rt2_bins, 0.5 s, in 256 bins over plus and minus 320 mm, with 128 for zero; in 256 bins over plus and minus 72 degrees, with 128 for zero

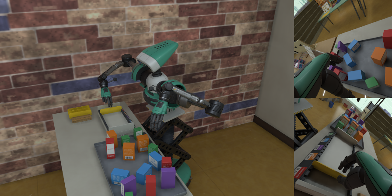R 339 -248 924, -4 8 -100, 20 98 7, 13, tips 14 33 124, 24 62 126, 6 61 125, -10 41 59, -21 40 54. L 299 402 1086, -1 1 -100, -87 -50 0, 96, tips 15 12 123, 21 -106 124, 4 -106 125, -13 -107 122, -28 -104 102. Base. Camera 1004 1550 1914, -44 -78 -44, -87 49 0

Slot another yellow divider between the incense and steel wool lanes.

0 151 87 132 125 126 131 213 128 127 128 128 128 128 128 128 128 128 128 130 128 128 129 128 128 128 128 128 128 0 128 128 128 128 128 128 128 128 128 128 128 128 128 128 128 128 128 128
